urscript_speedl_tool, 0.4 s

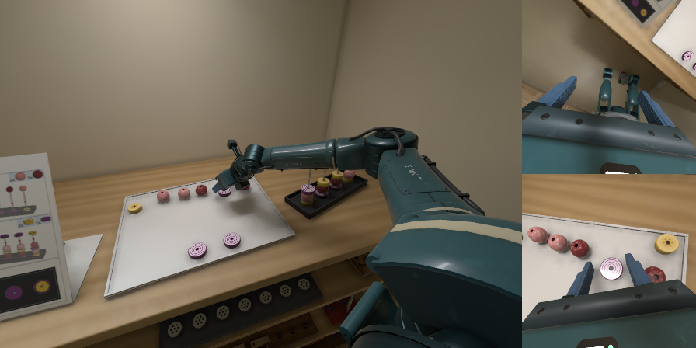R -123 404 603, -51 71 48, 68 -1 73, 58. L -363 123 53, 0 100 0, 75 0 66, 110. Base. Head -41 31. Camera 447, 0 51 86, 100 0 0

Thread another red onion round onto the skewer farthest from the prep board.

speedl(in_tool([-0.022, 0.002, 0.022, 0.00, 0.00, 0.00]), a=5) # right
rq_move(121) # right
speedl(in_tool([0.000, 0.000, 0.000, 0.00, 0.00, 0.00]), a=5) # left
rq_move(0) # left
set_base([0.000, 0.000, 0.000])
set_head([0.00, 0.00])
